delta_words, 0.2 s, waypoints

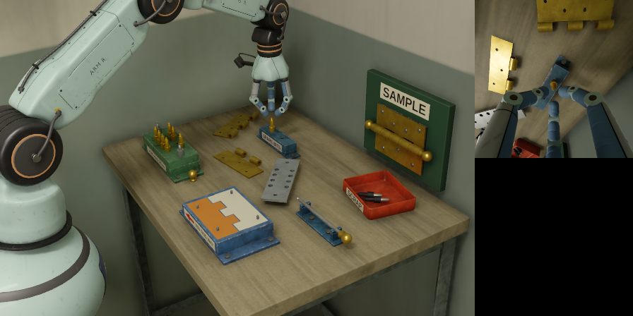R 47 633 1375, 0 100 0, 88 0 47, 19, tips 0 -18 147, 15 9 147, -15 9 146. Base. Camera 728, -3 49 87, 100 6 0

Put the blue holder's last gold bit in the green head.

R down 12 near 1 open 1t500500500i500500500m500500500 B500500500
